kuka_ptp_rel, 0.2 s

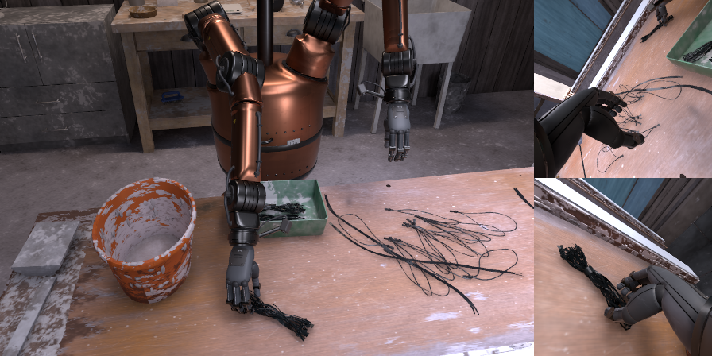R joints -12 95 -43 46 3 3 52, 729 -141 16, 22 18 -96, 87 -47 12, 34, tips 12 13 105, 18 61 106, 3 60 105, -10 61 102. L joints -14 34 -39 130 -45 -25 20, 440 247 170, 0 0 -100, -99 16 0, 53, tips 12 -7 105, 18 -72 105, 3 -72 105, -10 -73 102. Torso joints 199. Camera 1306 -195 720, -82 12 -57, 15 99 0

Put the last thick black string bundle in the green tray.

R: PTP_REL {A1 -0.26, A2 0.18, A3 -0.57, A4 0.10, A5 0.30, A6 -0.07, A7 0.41}
R: GRIP(15.9)
R: SET_thumb({thumb_x -0.2, thumb_y 1.3, thumb_z -0.1})
R: SET_index({index_x 0.0, index_y -3.6, index_z 0.0})
R: SET_middle({middle_x 0.0, middle_y -3.1, middle_z 0.0})
R: SET_ring({ring_x 0.0, ring_y -3.1, ring_z 0.0})
L: GRIP(52.9)
